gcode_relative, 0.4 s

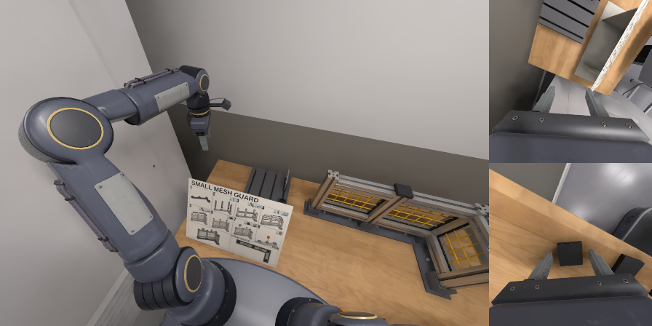R 180 -688 22, 0 0 -100, -53 85 0, 70. L 475 310 402, 0 0 -100, -95 -32 0, 60. Base. Camera 47 22 839, 63 20 -75, 31 -95 0

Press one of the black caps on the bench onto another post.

T1 G91 G1 X-0.3 Y0.3 Z-6.1 A0.0 B0.0 C0.0 S30.1
